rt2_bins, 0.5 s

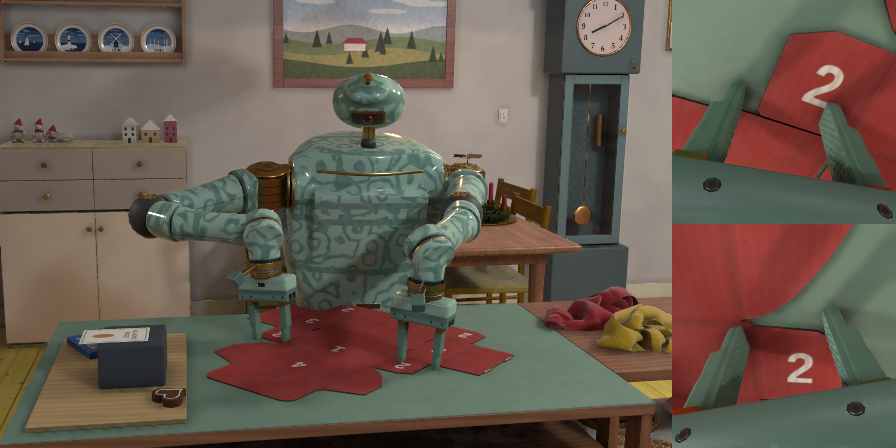R 452 -248 15, 5 7 -100, -56 -82 -9, 56. L 636 9 15, -4 -6 -100, -59 -81 7, 57. Base. Camera 2117 -386 545, -97 16 -18, 16 99 1

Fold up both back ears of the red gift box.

0 109 136 171 128 129 112 125 129 141 174 129 126 123 125 128 128 128
